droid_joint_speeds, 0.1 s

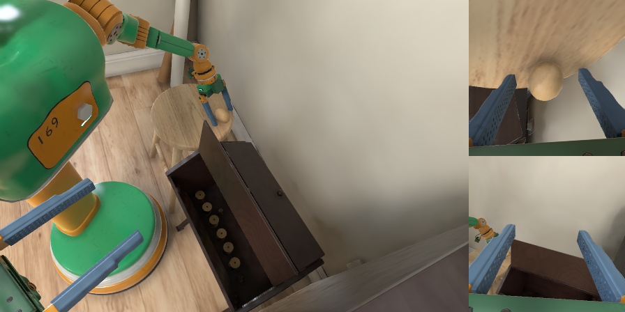R joints 7 33 40 137 -61 83 -21, 287 -111 909, 35 93 -7, 93 -36 -1, 80. L joints -27 44 22 61 92 -48 -75, 250 438 471, 49 -13 -86, 25 97 0, 80. Torso joints 560. Camera 428 -179 1245, -9 52 -85, 93 36 12

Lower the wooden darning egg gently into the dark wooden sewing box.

[0.00, 0.00, 0.00, 0.00, 0.00, 0.00, 0.00, 0.00, -0.05, -0.01, -0.01, 0.10, -0.04, 0.04, 0.09, 0.50, 0.000]
